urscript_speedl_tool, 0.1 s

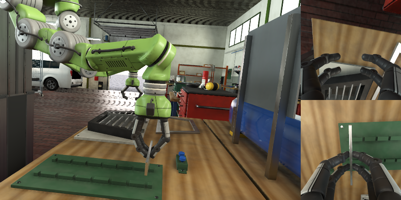R 15 201 559, 0 100 0, -100 0 7, 1, tips 19 -8 146, 18 9 146, -18 8 147, -18 -8 146. L -112 186 1443, 0 100 0, 100 0 8, 46, tips 18 31 131, 18 -31 131, -18 -31 131, -18 31 131. Base. Camera 288, 1 12 99, 100 -8 0

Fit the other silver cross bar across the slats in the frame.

speedl(in_tool([-0.007, 0.004, -0.039, 0.00, 0.00, 0.00]), a=5) # right
rq_move(255) # right
set_thumb([0.000, 0.000, 0.000]) # right
set_index([0.000, 0.000, 0.000]) # right
set_middle([0.000, 0.000, 0.000]) # right
set_ring([0.000, 0.000, 0.000]) # right
speedl(in_tool([0.000, 0.000, 0.000, 0.00, 0.00, 0.00]), a=5) # left
rq_move(163) # left
set_thumb([0.000, 0.000, 0.000]) # left
set_index([0.000, 0.000, 0.000]) # left
set_middle([0.000, 0.000, 0.000]) # left
set_ring([0.000, 0.000, 0.000]) # left
set_base([0.000, 0.000, 0.00])
